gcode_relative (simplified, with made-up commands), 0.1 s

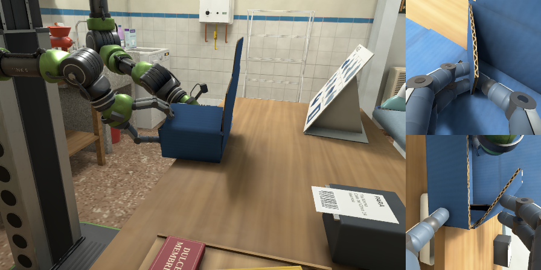R 436 -106 940, 81 44 -40, 40 9 91, 61, tips 0 -40 146, 12 40 147, -12 38 146. L 539 77 885, 62 45 -64, 56 -83 -4, 0, tips 0 5 144, 12 -10 146, -12 -9 146. Base. Camera 715 -779 1206, -23 90 -37, 97 25 3

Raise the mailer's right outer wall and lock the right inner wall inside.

T1 G91 G1 X-0.1 Y3.5 Z-1.5 A-5.3 B1.0 C2.8 S46.1
